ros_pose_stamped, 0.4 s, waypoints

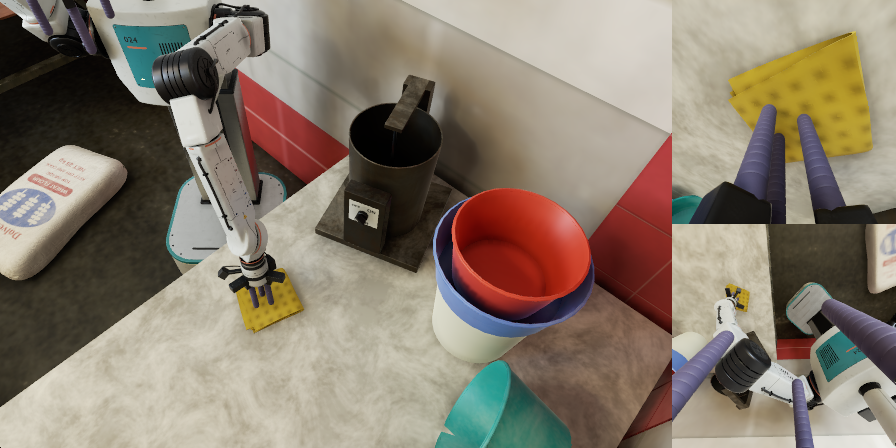R 433 7 725, 0 0 -100, 0 -100 0, 116. L 643 276 35, 20 5 -98, -95 -23 -21, 31. Camera 1235 489 1221, -58 -1 -81, -1 100 0
right_pose: {position: {x: 0.4330, y: 0.0066, z: 0.7254}, orientation: {x: 1.000, y: 0.001, z: -0.001, w: 0.000}}
right_gripper: {position: 0.1160}
left_pose: {position: {x: 0.6426, y: 0.2758, z: 0.0346}, orientation: {x: -0.782, y: 0.615, z: -0.062, w: 0.084}}
left_gripper: {position: 0.0310}

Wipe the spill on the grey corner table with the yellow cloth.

right_pose: {position: {x: 0.4334, y: 0.0067, z: 0.7253}, orientation: {x: 1.000, y: 0.001, z: -0.001, w: 0.000}}
left_pose: {position: {x: 0.6288, y: 0.2982, z: 0.0309}, orientation: {x: -0.819, y: 0.572, z: -0.053, w: 0.009}}
left_gripper: {position: 0.0356}
